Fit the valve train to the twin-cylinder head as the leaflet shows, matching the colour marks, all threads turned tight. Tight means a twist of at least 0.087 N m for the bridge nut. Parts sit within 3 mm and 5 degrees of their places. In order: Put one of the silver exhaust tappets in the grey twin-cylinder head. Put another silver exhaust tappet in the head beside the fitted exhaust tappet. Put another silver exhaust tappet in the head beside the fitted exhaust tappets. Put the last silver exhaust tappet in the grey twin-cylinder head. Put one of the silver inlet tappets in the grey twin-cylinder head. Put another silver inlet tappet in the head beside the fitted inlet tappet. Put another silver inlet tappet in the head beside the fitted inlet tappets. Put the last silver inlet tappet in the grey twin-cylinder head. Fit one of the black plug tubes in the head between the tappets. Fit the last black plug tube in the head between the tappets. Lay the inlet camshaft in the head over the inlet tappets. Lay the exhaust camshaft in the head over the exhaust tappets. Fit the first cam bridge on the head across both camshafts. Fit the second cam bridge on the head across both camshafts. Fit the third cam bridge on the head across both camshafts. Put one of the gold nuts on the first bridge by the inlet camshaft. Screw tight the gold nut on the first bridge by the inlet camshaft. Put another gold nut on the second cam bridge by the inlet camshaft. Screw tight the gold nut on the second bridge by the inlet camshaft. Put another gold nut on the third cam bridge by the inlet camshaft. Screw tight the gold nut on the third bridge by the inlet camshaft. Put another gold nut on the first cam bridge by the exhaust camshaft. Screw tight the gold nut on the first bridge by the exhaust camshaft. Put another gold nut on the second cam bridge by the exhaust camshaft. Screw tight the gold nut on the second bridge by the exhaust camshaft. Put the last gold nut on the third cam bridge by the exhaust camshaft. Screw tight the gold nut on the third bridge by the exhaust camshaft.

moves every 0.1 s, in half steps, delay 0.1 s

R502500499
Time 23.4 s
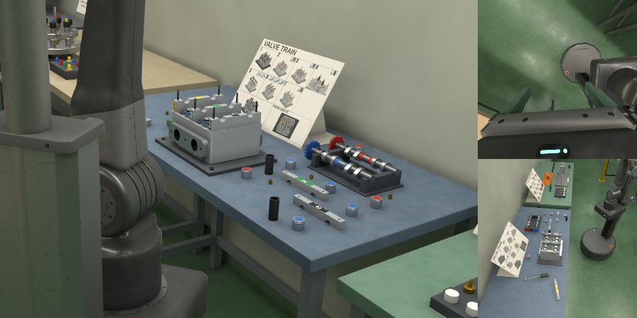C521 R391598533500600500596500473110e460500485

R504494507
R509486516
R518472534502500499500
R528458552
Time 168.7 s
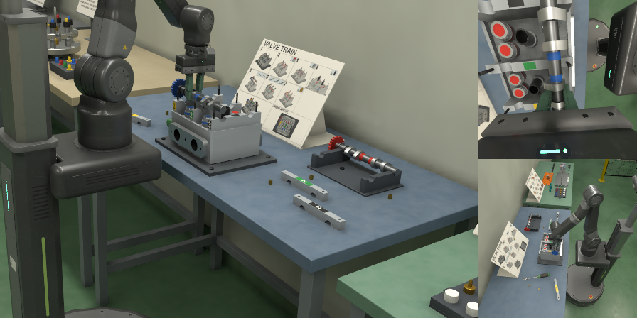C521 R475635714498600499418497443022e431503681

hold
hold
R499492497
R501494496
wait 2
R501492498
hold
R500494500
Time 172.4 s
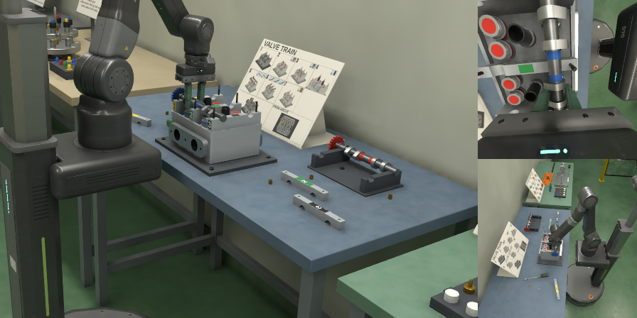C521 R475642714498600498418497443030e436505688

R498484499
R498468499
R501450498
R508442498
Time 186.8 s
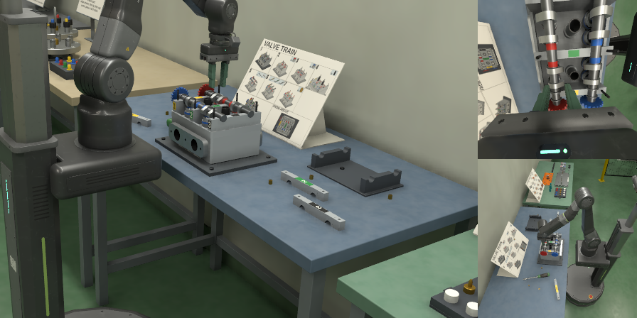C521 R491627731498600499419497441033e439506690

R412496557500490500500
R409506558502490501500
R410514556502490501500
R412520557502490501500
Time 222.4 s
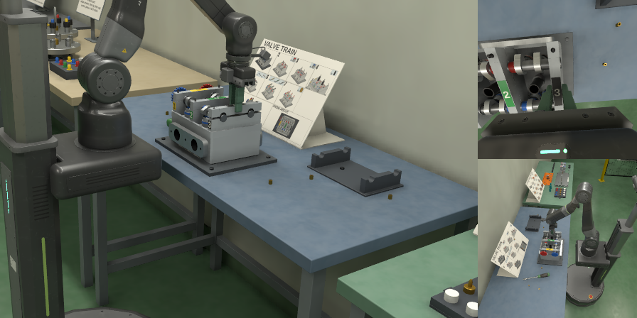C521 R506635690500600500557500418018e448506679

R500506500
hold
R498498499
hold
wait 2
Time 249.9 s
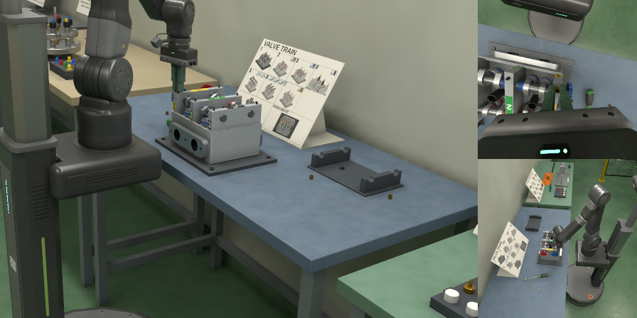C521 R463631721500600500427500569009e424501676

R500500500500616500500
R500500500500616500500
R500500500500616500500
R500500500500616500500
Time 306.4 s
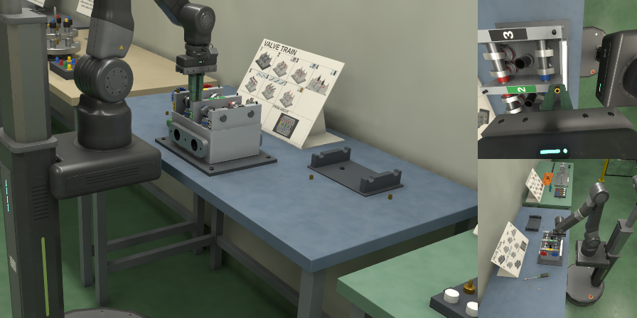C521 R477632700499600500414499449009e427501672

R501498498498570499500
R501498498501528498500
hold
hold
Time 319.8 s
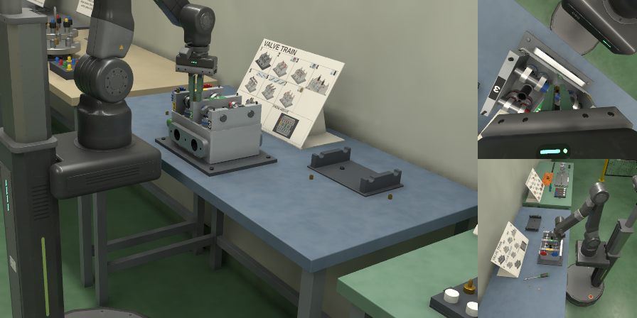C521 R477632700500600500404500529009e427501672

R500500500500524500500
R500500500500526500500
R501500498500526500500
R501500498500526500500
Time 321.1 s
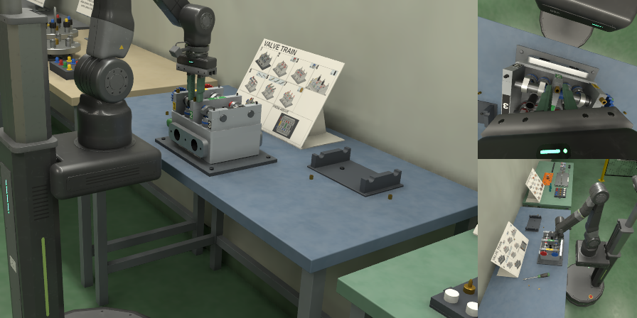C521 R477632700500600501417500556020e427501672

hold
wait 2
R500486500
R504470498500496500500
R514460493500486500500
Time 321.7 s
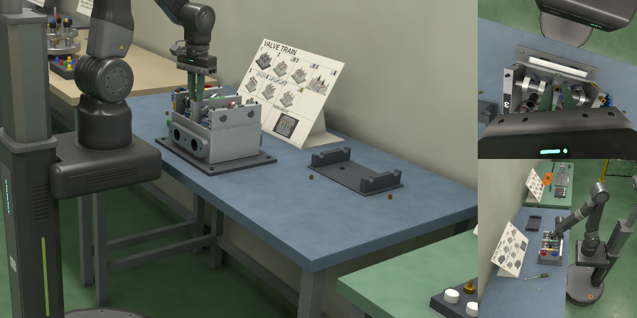C521 R478629700500600501417500556017e424501670

R530460487500472500509
R555470479500448500500
R576484468497428501500
R588500465497418501500
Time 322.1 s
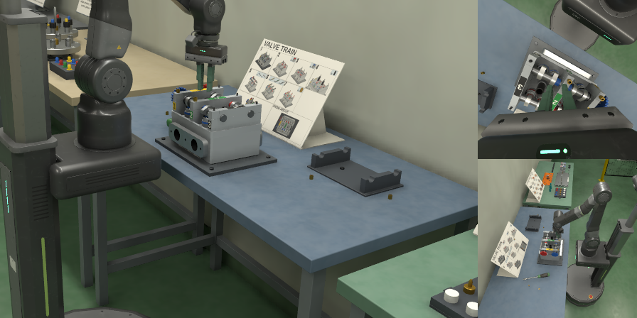C521 R486623697500600501405500530017e424501668

R591510464500414500500
R591518464501412498500
R591522464499412497500
R591528464498412499500
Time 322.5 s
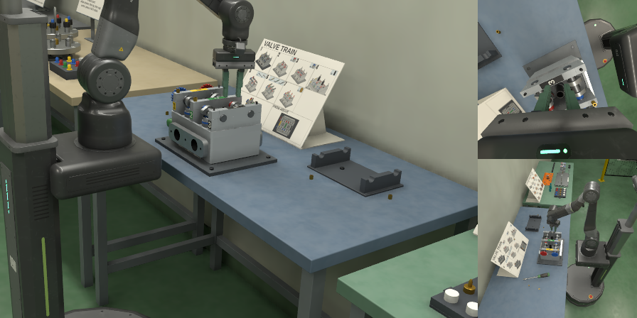C521 R508626688500600500409500459026e442504675

R591530464498414499500
R591534464500414500500
R589536463500412500500
R589540463499412497500
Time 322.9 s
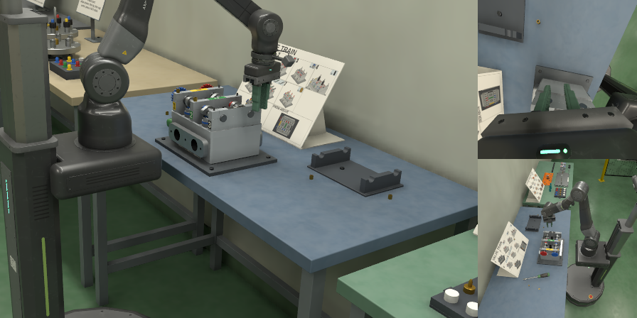C521 R528633680499600500452499412026e462510677

R588544465499414497500
R585548465500416500500
R585552465500416500500
R581558467499420497500
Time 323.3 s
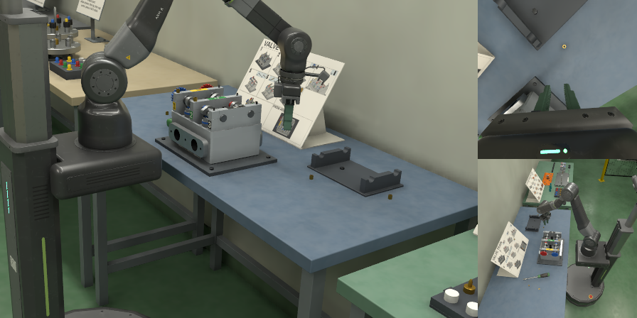C521 R545642673499600500506500400026e476518676

R575562470499426497500
R561566476499438497500
R545568482501454498500
R523554491501474498500
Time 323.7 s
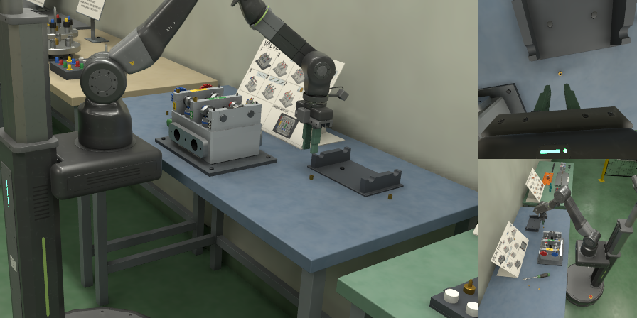C521 R560656667500600500554500416026e493531675

R504534498
R496514502
R496506502
hold
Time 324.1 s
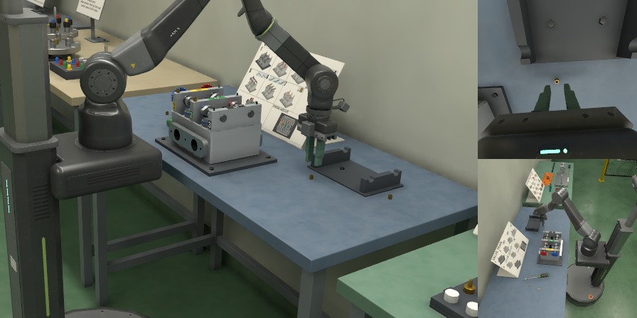C521 R562663666500600500560500420026e499537674

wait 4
R494496501
hold
hold
hold
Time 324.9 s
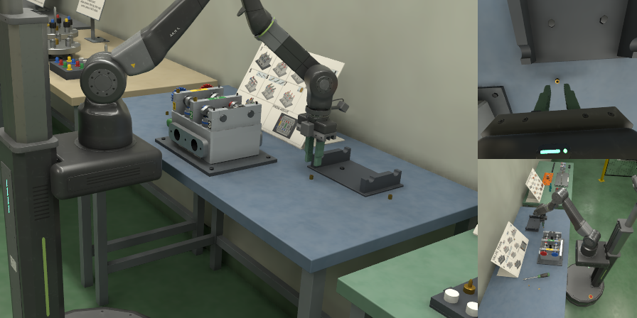C521 R562663666500600500559500420026e499537674

R497512501498494499500
R497524501498490499500
R499536502500488500500
R499540502500490500500
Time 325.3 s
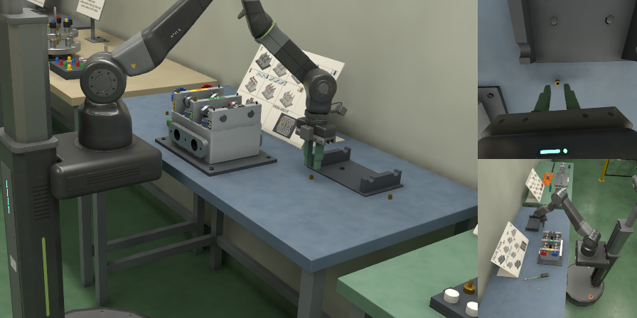C521 R562668666500600500564500423026e501540675

R497538501500494500500
R497526501
R496514499
hold
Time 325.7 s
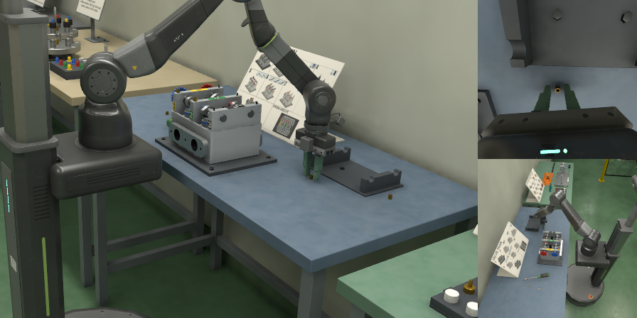C521 R562674667500600500566500425026e504543675

hold
R499496502500500500481
hold
R497498501
hold
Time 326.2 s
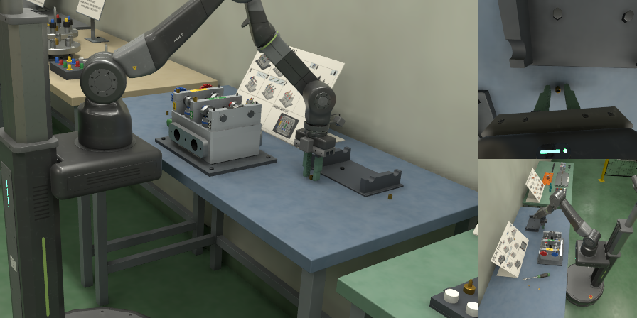C521 R562674667500600500566500425026e504544675

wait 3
R497498501500500500497
hold
hold
R497484501
R494468501500496500500
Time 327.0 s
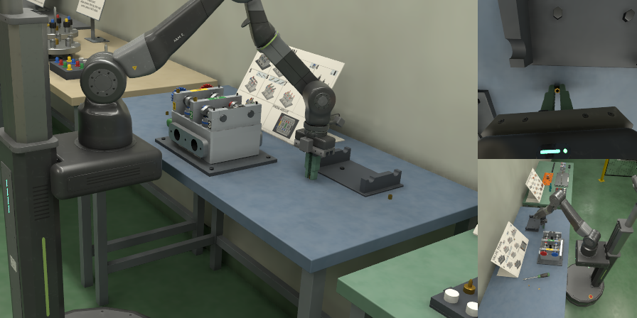C521 R562674667500600500566500425009e504544675

R479450503500478500500
R460438507500458500500
R439428513500438500500
R425424515500424500500
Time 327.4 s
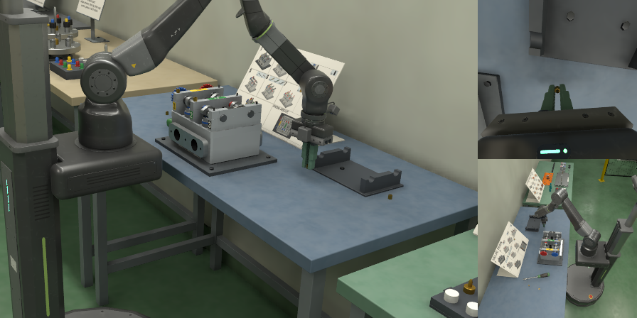C521 R558665667500600500577500437009e498536675

R418428515500416500500
R416432514500412500500
R418438515500412500500
R418440515500412500500
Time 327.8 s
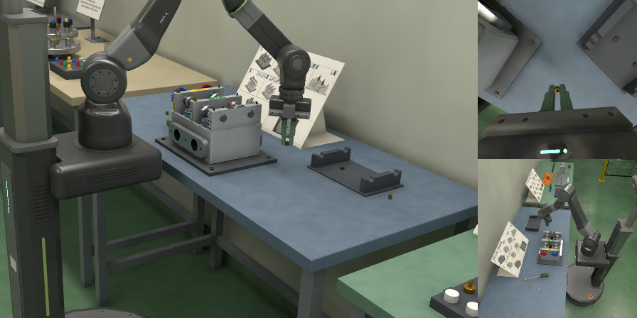C521 R541650670501600500600499493009e480521676

R418442515499412502500
R416444514499412502500
R416448514500412500500
R418450515500412500500
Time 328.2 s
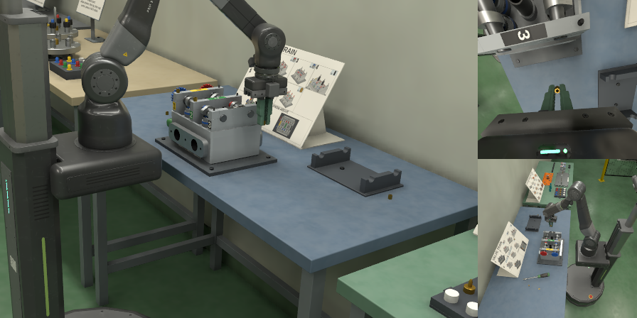C521 R524637674501600500583500555009e461510675

R418454515500412500500
R418458515501412503500
R419464514501414503500
R424472514500418500500
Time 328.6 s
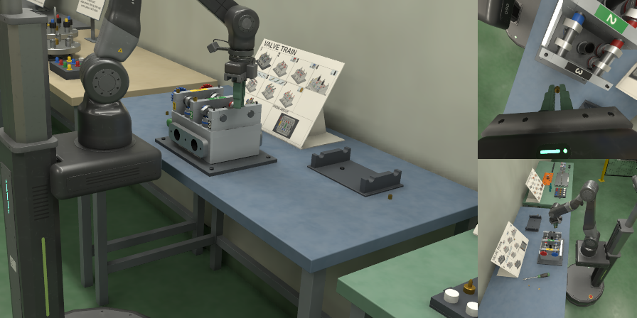C521 R506627677501600500531500595009e440503672

R435488512500432500500
R453504510502450501500
R476514503501472503500
R492518502499490502500
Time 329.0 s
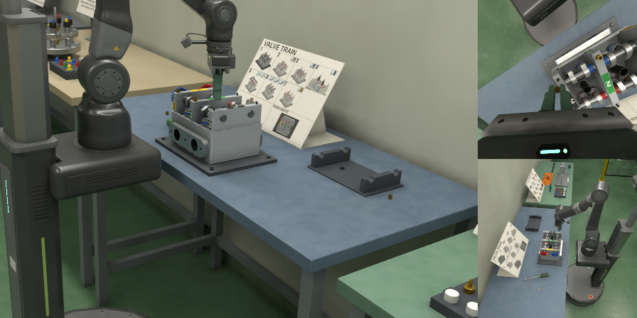C521 R492624680501600501481500598009e427501668

R499516502
R500510500
hold
hold
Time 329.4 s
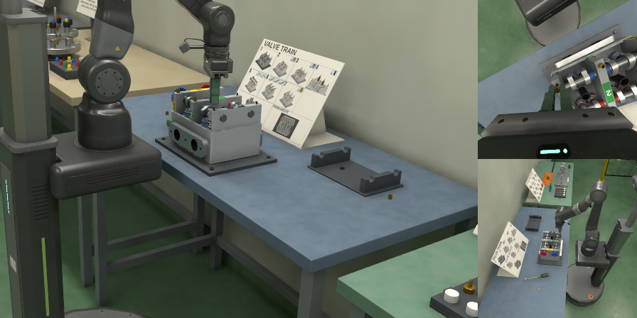C521 R491627680500600500476500597009e429501669

R500500500
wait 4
R500500500
R500502500
hold
R500500500
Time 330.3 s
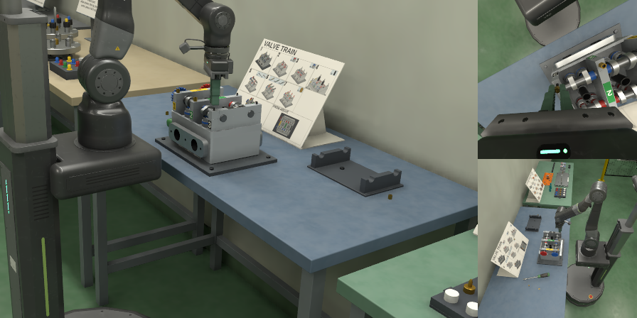C521 R492628680500600500477500597009e429501669

hold
hold
R500504500500498500500
R500510500500496500500
R498510499
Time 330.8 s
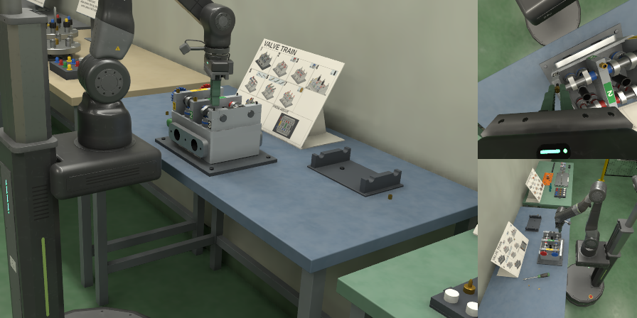C521 R492628680500600500476500597009e430501669

R497508501
R499506502
R500506500
hold
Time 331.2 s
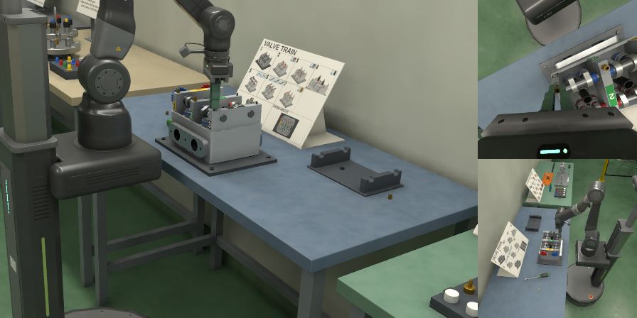C521 R491630680500600500475500597009e432501670

hold
R500500500500548500500
R500502500500596500500
R500500500500614500500
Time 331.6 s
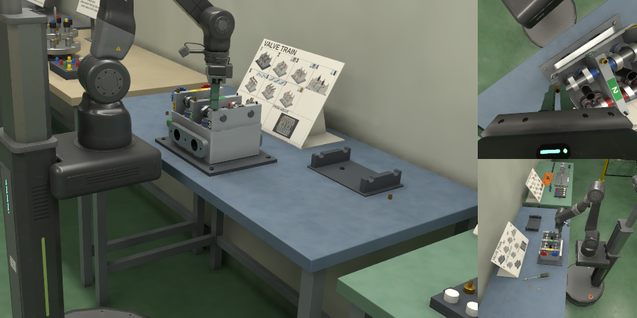C521 R491631680500600500509500600009e432501670

R500500500500616500500
R500500500500616500500
R500500500498616499500
R500502500498616499500
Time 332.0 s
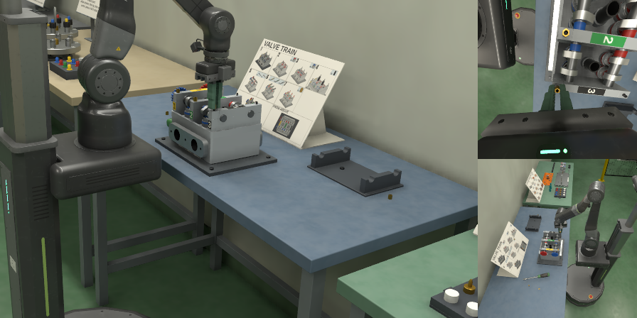C521 R491631680500600500582500557009e432502670

R500502500500616500500
R500500500500616500500
R500500500500616500500
R500500500500616500500
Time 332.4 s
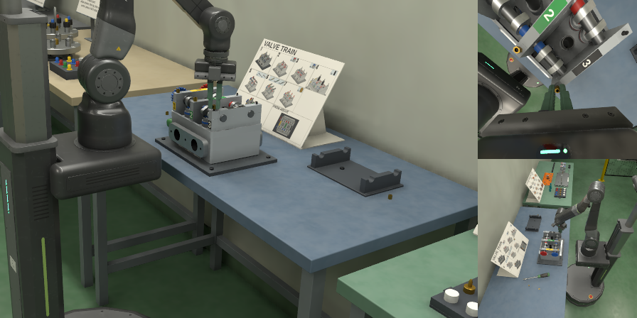C521 R491631679500600500597500475009e432502670

R500500500500616500500
R500500500500616500500
R500502500500616500500
R500502500500616500500
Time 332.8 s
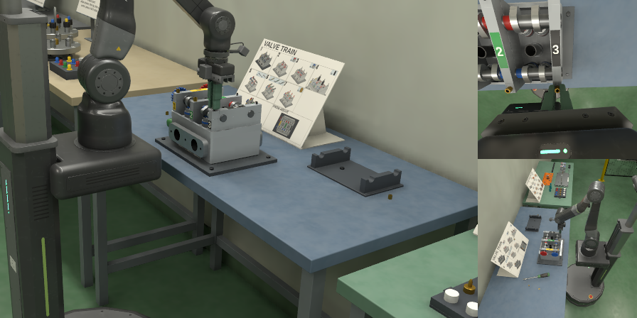C521 R491631680500600500553500415009e432502670

R500502500500616500500
R500500500500616500500
R500500500500618500500
R500500500500618500500
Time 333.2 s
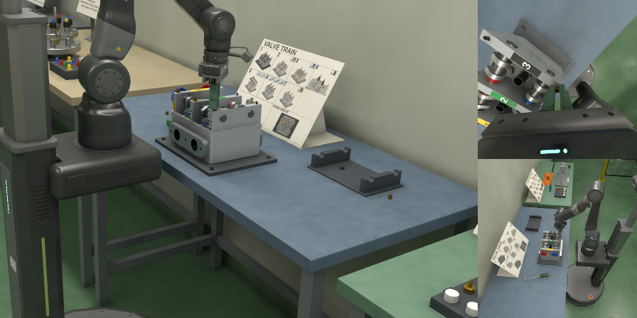C521 R491631680499600500469500405009e433502670

R500500500500616500500
R500500500500616500500
R500502500500616500500
R500500500500616500500
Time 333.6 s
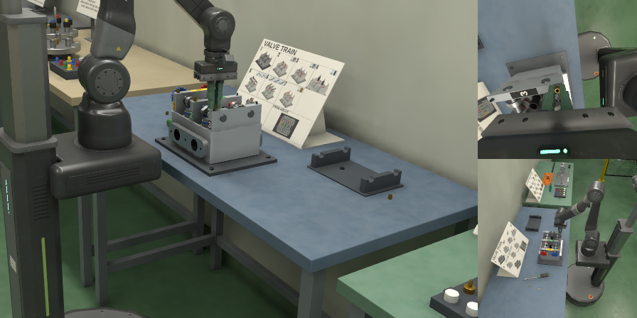C521 R491631680500600501404500473009e432502670

R500500500500608500508
R500500500500570500500
R500500500500528500500
hold
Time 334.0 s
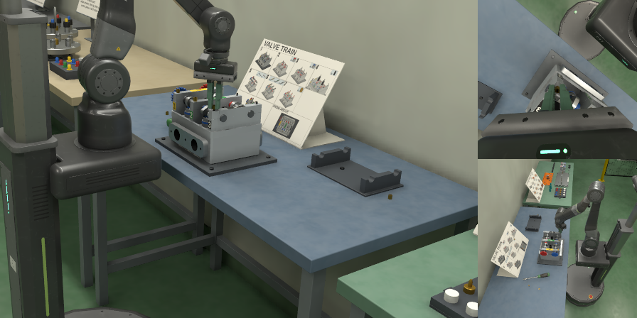C521 R491631680500600501403500525009e432502670

hold
R500500500500500500500
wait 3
R498500499500454500500
R498500499500408500500
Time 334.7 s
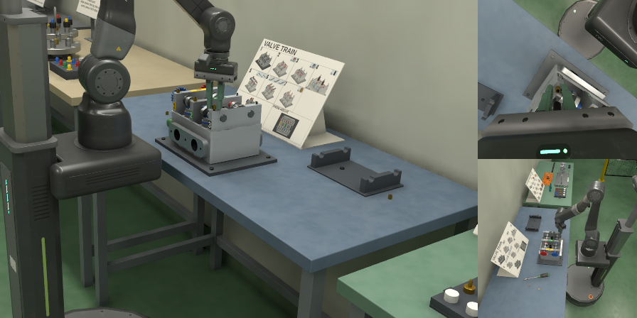C521 R492631680500600501403500522017e433502670

R500500500500390500500
R500500500500390500500
R500500500500390500500
R497500501500388500500
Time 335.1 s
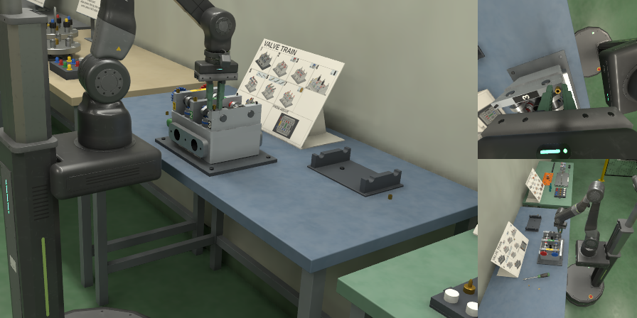C521 R492631679499600501416500445017e433502671

R497500501500388500500
R500498500500390500500
R500498500500390500500
R500500500500388500500
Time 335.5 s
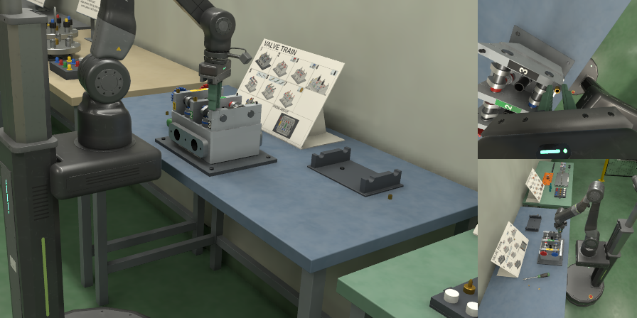C521 R492631679499600500474500403017e433502671

R498500499500388500500
R500500500500390500500
R499500502500390500500
R499500502500388500500
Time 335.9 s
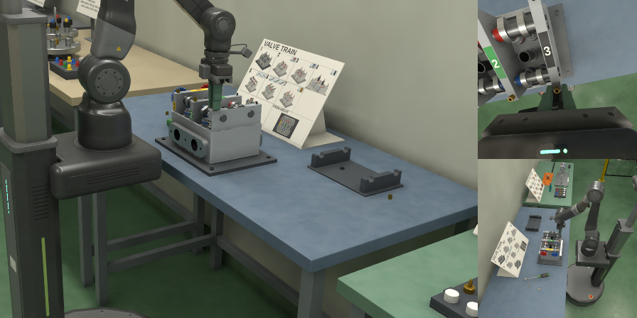C521 R492631679499600499554500416017e433502671

R498500499500388500500
R500498500500390500500
R500498500500390500500
R500500500500388500500
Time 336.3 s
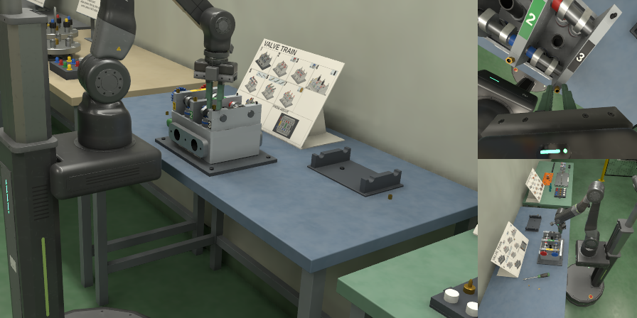C521 R492631679500600499599500483017e433502671

R500500500500388500500
R500500500500390500500
R500500500501390498500
R498500499500390500500
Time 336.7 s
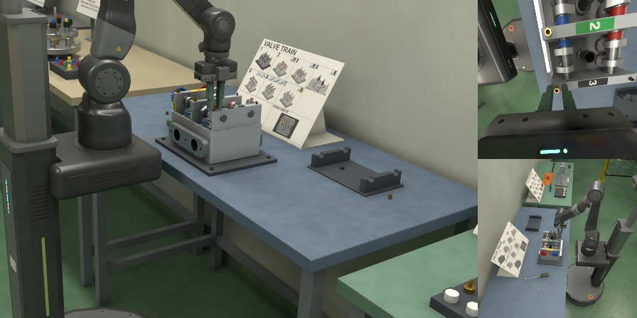C521 R492631680500600499572500569017e432502670

R497498501500388500500
R499498502500392500490
R500500500500408500500
R500500500500428500500
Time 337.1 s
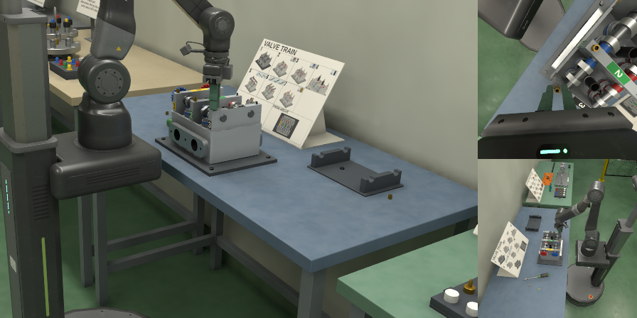C521 R492631680501600500508500600017e432502670

R500500500500460500500
R498500499500486500500
R498500499500498500497
R498500499500500500497
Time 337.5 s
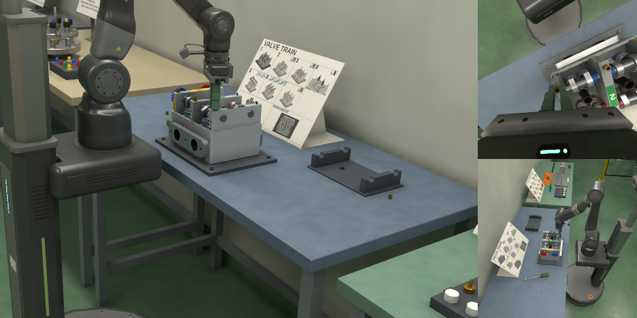C521 R492631680501600500474500597010e432502670

hold
hold
R498500499500550500500
R498500499500598500500
R498500499500614500500
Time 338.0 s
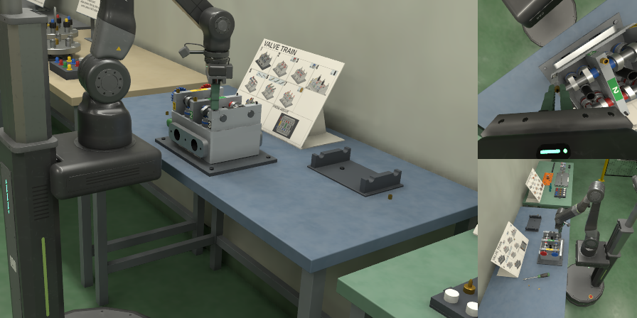C521 R492631680501600500509500600009e432502670

R497500501500616500500
R499500502500616500500
R499500502500616500500
R499500502500616500500
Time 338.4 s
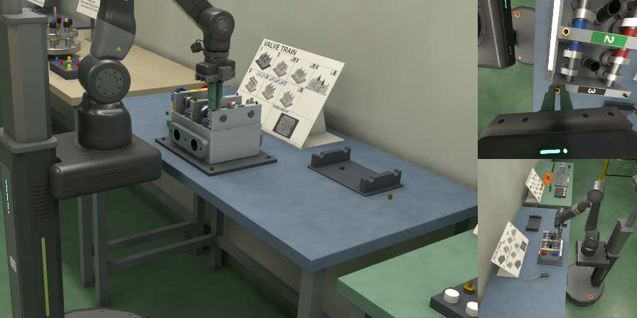C521 R492631679501600499575500566009e432502670

R499500502500616500500
R499500502500616500500
R499500502500616500500
R501500503501616498500
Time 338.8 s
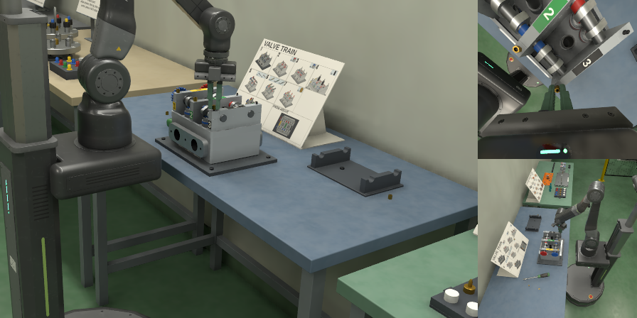C521 R491631679500600499597500475009e433502671

R501500503501616498500
R502500501500616500500
R502500501500616500500
R502500501501616498500
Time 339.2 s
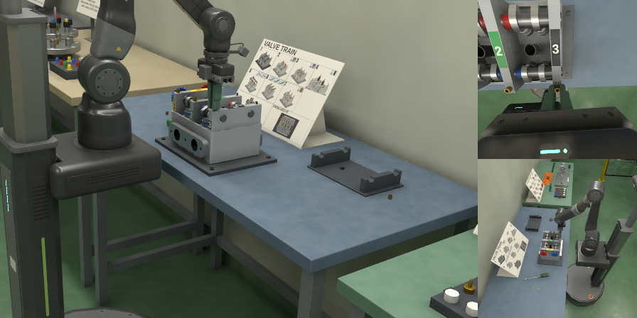C521 R491631679499600499553500415009e433502671

R502500501501616498500
R502500501500616500500
R502500501500616500500
R503500499500618500500
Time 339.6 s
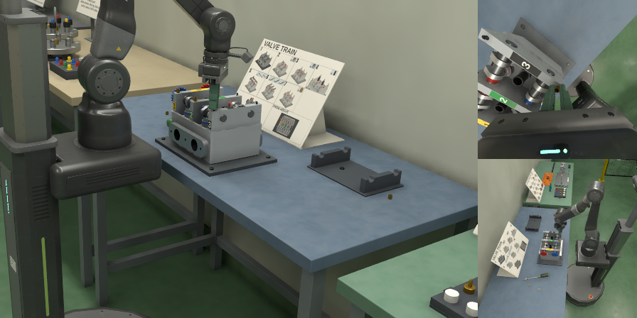C521 R491631680499600500469499405009e433502671

R503500499500618500500
R503500499498616499500
R501500498498616499500
R501500498498616499500
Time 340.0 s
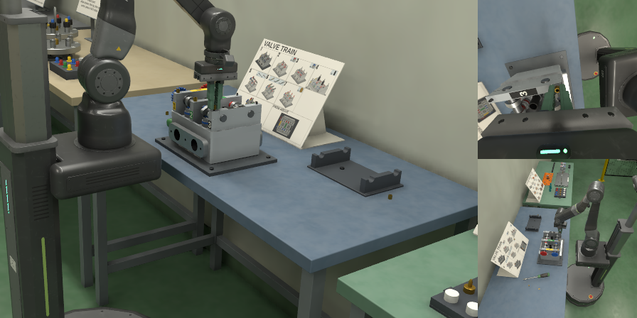C521 R491631680499600500407499463009e433502671

R501500498500608500508
R501500498501570498500
R501500498498528499500
R498500499500506500500
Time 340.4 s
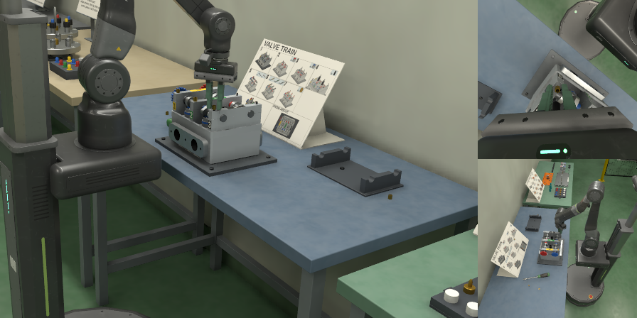C521 R492631680500600501403500526017e433502671

hold
R498500499500500500500
hold
hold
hold
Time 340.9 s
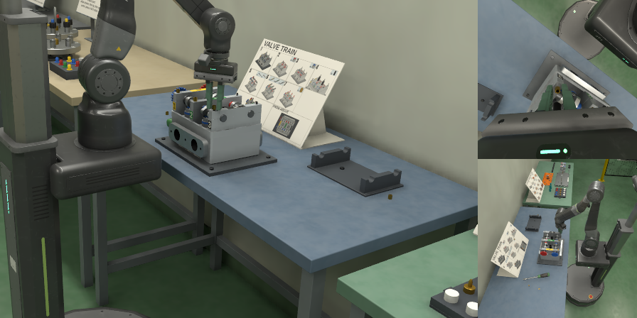C521 R491631679500600501404500527017e433502670

R500498500500454500500
R500498500500408500500
R499500502500390500500
R499500502500388500500
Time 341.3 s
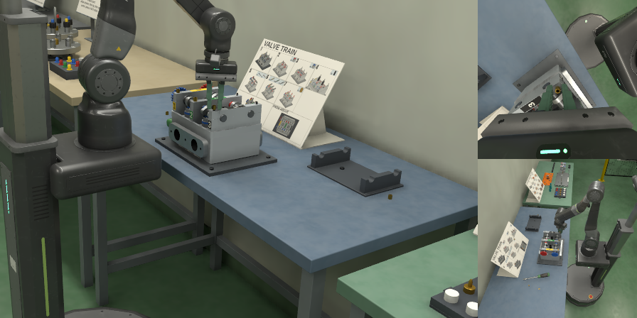C521 R492631679499600501401500483017e433502670

R500500500500388500500
R498500499500390500500
R498500499500390500500
R500500500500388500500
